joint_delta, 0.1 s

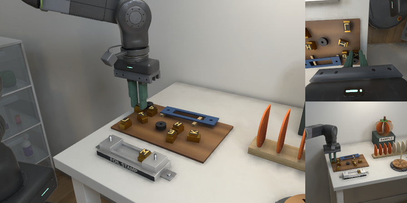R joints -30 19 87 0 75 -43, 459 158 833, 0 0 -100, -96 29 0, 17. Torso joints 196. Camera 688 -443 1144, -27 86 -43, 96 28 -4

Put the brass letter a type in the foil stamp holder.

R500495488500516500483
